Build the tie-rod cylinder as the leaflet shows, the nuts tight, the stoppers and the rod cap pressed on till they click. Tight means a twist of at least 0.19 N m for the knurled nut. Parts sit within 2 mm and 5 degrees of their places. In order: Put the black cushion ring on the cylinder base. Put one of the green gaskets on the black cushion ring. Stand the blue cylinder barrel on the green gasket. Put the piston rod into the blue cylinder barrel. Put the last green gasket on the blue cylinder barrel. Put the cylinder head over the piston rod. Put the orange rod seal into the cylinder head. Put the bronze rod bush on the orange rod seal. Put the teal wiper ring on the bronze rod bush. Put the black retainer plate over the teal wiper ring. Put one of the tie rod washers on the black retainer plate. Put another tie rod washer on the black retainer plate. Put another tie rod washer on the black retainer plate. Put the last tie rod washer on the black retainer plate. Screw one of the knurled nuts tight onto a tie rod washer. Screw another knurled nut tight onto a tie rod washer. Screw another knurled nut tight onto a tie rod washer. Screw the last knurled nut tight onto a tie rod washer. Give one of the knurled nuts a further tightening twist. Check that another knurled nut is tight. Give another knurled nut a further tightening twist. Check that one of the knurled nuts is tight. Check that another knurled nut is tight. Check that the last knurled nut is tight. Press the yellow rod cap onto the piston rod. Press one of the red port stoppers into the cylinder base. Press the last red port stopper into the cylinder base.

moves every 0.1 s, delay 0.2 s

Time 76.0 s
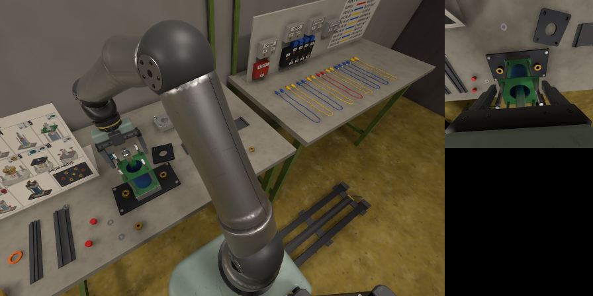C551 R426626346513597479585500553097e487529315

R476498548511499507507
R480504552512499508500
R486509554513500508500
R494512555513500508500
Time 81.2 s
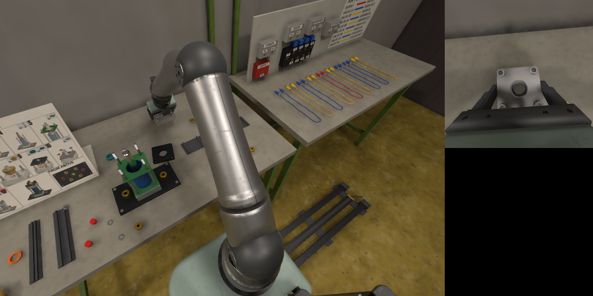C551 R433648425473586542584500554090e492545340

R503465466
R502464462
R501465460
R500466458
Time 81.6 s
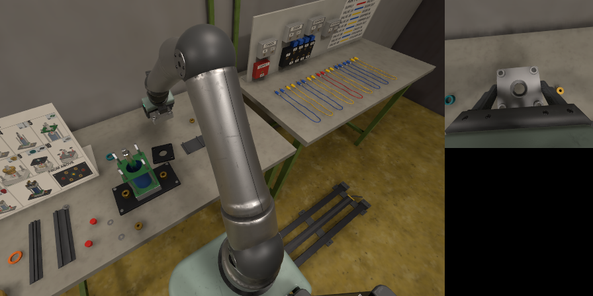C551 R434635413473586542584500554090e495535330

R499467457
R498468457
R498469457500501500500
R498470455
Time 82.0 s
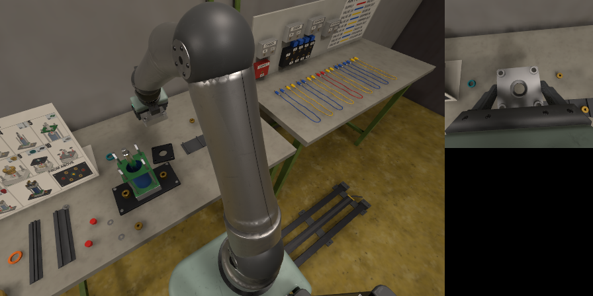C551 R434620395473586543584500554090e500524313

R497471455
R497472455
R497473454
R496474452500500501500
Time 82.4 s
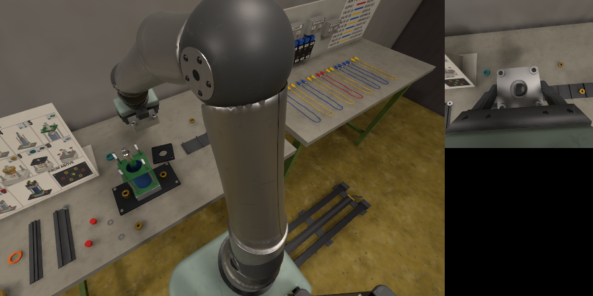C551 R433608376473586543585500553090e505517295

R495477451
R496481451
R496490455
R496499461
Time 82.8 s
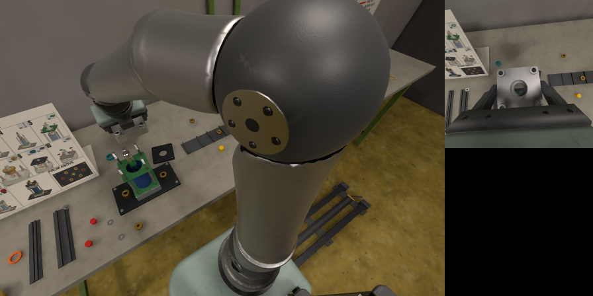C551 R431597355473586543585500553090e513514280

R497507475
R498510488
R499507497500500500500
R500501499
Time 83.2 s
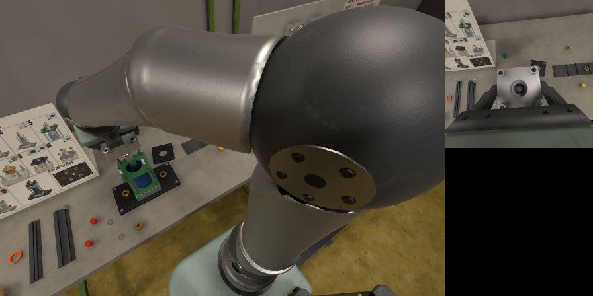C551 R430598341473586543585500553090e518514272

hold
hold
hold
hold
hold
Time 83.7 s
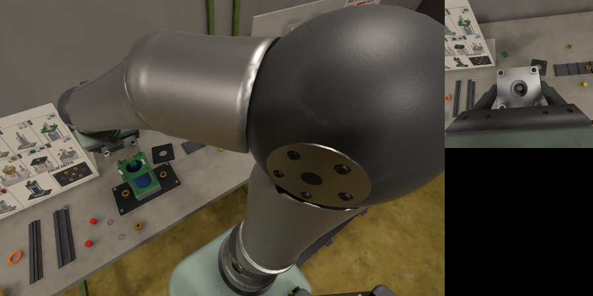C551 R430599341473586543585500553090e517514272

R500501500
R500504500
R500509500
R500512500
R500511500
R500509500
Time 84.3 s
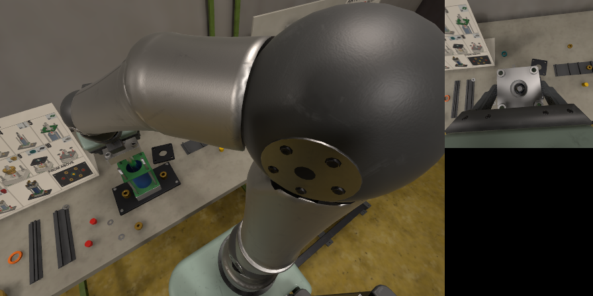C551 R430602341473586543585500553090e517514273

R501510499
R500512499
R500510499
R501509500
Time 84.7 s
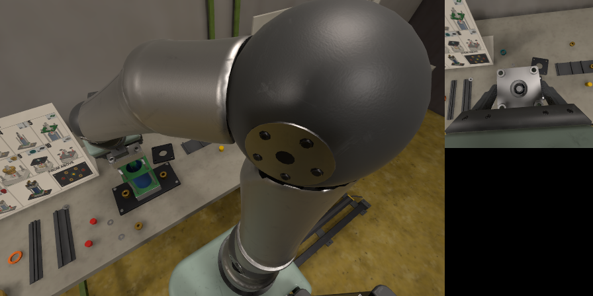C551 R430607341473586543585500553090e515514275

R501510500
R500514500
R500519500
R501522500
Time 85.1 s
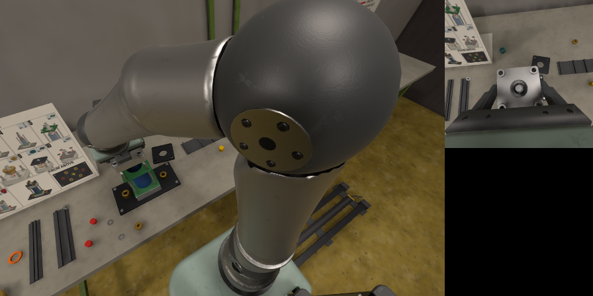C551 R430612341473586543585500553090e513514278

R500519500
R501514500
R501510500
R501507500
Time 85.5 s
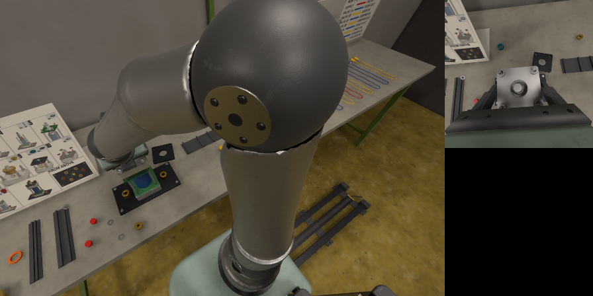C551 R429621341473586543585500553090e509515283

R500504500
hold
R500501500
hold
